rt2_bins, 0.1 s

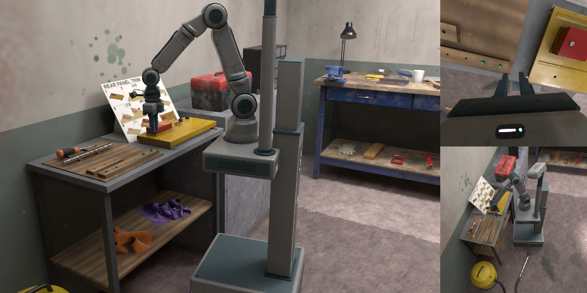R 398 181 958, -1 -1 -100, 11 -99 1, 23. Base. Camera -361 1606 1433, 29 -90 -33, -95 -31 0

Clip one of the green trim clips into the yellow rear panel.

0 128 136 118 129 128 129 203 128 128 128
